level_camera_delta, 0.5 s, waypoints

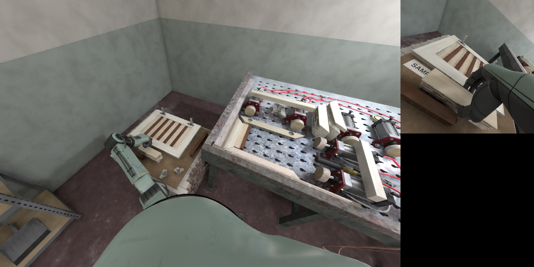R -377 756 504, 0 100 0, 46 0 89, 44, tips 20 24 148, 31 88 150, 8 88 149, -13 49 71. Base. Head -15 50. Camera 1541, 0 77 64, 100 0 0

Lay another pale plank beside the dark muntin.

R535460503500504500486t501513498i500493499m500494498r500503496 B500500500
